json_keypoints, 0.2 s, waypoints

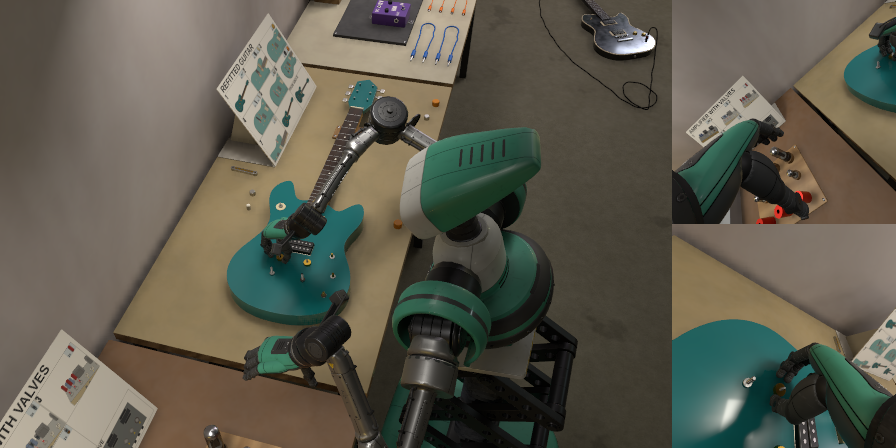R 552 5 59, 1 -1 -100, 96 -28 1, 26, tips 17 26 124, 23 67 125, 6 67 125, -10 41 60, -22 40 54. L 337 416 259, 0 0 -100, -100 0 0, 96, tips 15 12 123, 21 -106 124, 4 -106 125, -13 -107 122, -28 -104 102. Base. Camera -24 992 1400, 26 -62 -74, -93 -36 -3
{"right": {"points": [551.1, 6.9, 178.5, 530.1, 11.7, 58.3, 574.2, -1.1, 58.8], "thumb": [16.9, 26.2, 123.9], "index": [23.4, 67.1, 125.4], "middle": [6.3, 67.1, 125.0], "ring": [-9.5, 40.8, 60.1], "little": [-21.8, 40.3, 54.4]}, "left": {"points": [336.8, 415.7, 378.7, 278.7, 415.5, 258.7, 394.7, 415.5, 258.7], "thumb": [15.0, 12.0, 123.1], "index": [21.1, -105.7, 124.2], "middle": [4.0, -106.2, 125.3], "ring": [-12.5, -106.9, 121.5], "little": [-28.2, -104.4, 102.2]}, "base": [0.0, 0.0, 0.000]}

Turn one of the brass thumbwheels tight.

{"right": {"points": [549.6, 6.0, 177.1, 527.0, -1.9, 57.0, 574.1, 10.9, 57.3], "thumb": [15.4, 23.8, 124.2], "index": [23.4, 67.3, 125.4], "middle": [6.3, 68.0, 125.1], "ring": [-9.6, 40.8, 63.7], "little": [-20.9, 39.4, 57.4]}, "left": {"points": [336.8, 415.4, 378.5, 278.8, 415.4, 258.5, 394.8, 415.4, 258.5]}}
